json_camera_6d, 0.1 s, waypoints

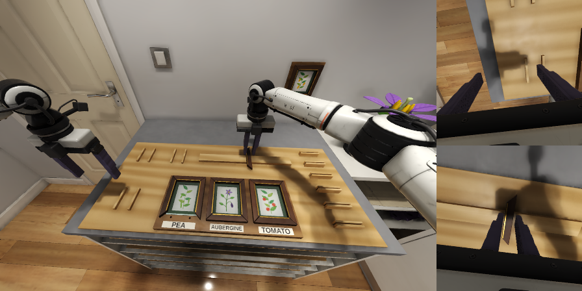R 134 23 625, 0 73 68, 100 4 -4, 25. L -393 90 472, 0 73 68, 100 3 -4, 116. Base. Head 3 43. Camera 501, 0 -73 -68
{"right": {"position": [0.134, 0.023, 0.625], "rotation": [0.056, -0.681, 0.730, 0.998, 0.038, -0.041], "gripper": 0.025}, "left": {"position": [-0.393, 0.090, 0.472], "rotation": [0.054, -0.683, 0.728, 0.999, 0.033, -0.042], "gripper": 0.116}, "base": [0.000, 0.000, 0.000], "head": [0.044, 0.751]}

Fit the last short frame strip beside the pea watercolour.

{"right": {"position": [0.134, 0.033, 0.634], "rotation": [0.071, -0.683, 0.727, 0.997, 0.051, -0.049], "gripper": 0.025}, "left": {"position": [-0.393, 0.090, 0.472], "rotation": [0.059, -0.677, 0.733, 0.998, 0.040, -0.043], "gripper": 0.116}, "base": [0.000, 0.000, 0.000], "head": [0.040, 0.742]}
